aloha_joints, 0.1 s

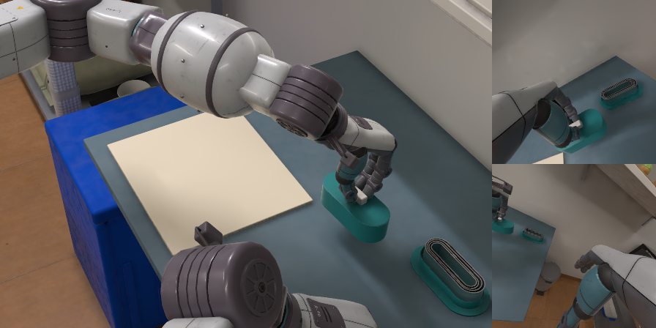R joints 113 54 -70 119 -120 87 -119, 718 -186 254, 0 0 -100, 100 0 0, 119, tips 21 -14 152, 30 130 154, 6 130 155. L joints 110 40 -81 89 48 -83 74, 894 217 126, -2 0 -100, -91 -42 2, 9, tips 21 -43 153, 29 -71 154, 6 -73 154. Torso joints 408. Base. Camera 544 -624 1025, 14 71 -69, 98 -19 0
[1.926, 0.698, -1.413, 1.552, 0.842, -1.449, 1.295, 0.08, 0.021, -0.043, 0.153, 0.029, -0.071, 0.154, 0.006, -0.073, 0.154, 1.965, 0.938, -1.224, 2.072, -2.090, 1.522, -2.075, 1.00, 0.021, -0.014, 0.152, 0.030, 0.130, 0.154, 0.006, 0.130, 0.155, 0.408, 0.000, 0.000, 0.000]

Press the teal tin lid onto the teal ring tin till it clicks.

[1.937, 0.596, -1.418, 1.418, 0.832, -1.402, 1.244, 0.00, 0.023, -0.058, 0.148, 0.029, -0.061, 0.151, 0.006, -0.068, 0.152, 1.964, 0.939, -1.224, 2.073, -2.089, 1.520, -2.074, 1.00, 0.021, -0.014, 0.152, 0.030, 0.130, 0.154, 0.006, 0.130, 0.155, 0.408, 0.000, 0.000, 0.000]
